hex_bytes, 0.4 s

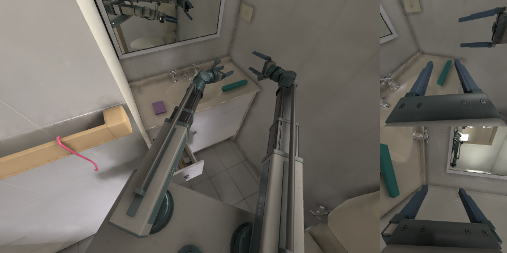R 363 485 811, -41 14 90, -6 -99 13, 80. L 211 512 765, 66 26 70, 73 0 -69, 56. Camera 1536, 0 81 58, 100 0 0

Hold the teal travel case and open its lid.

7F95FC83D8008008000006027FD8758008008004CC
